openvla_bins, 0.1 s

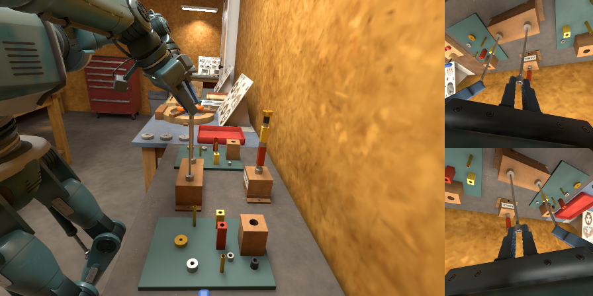R -76 -94 532, 43 62 66, -59 -36 72, 13. L -82 -133 626, 46 88 6, 50 -32 80, 13. Base. Camera 1203, 7 -91 -40

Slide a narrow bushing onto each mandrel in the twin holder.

128 128 128 128 128 128 21 128 128 128 128 128 128 21 128 128 128
